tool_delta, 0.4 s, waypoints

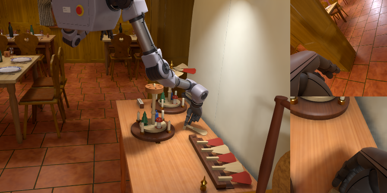R 260 672 1362, -38 89 -23, 38 38 84, 19, tips 15 30 124, 22 65 125, 5 63 125, -11 40 67, -27 38 59. L -288 278 2009, 0 100 0, -57 0 -82, 96, tips 15 12 123, 26 -105 124, 5 -106 125, -16 -106 122, -40 -102 103. Base. Camera 1526, 1 35 94, 100 -3 0

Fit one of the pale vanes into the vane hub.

R500500499500500500487t500506500i500494500m500492500l500500500 L500500500 B500500500
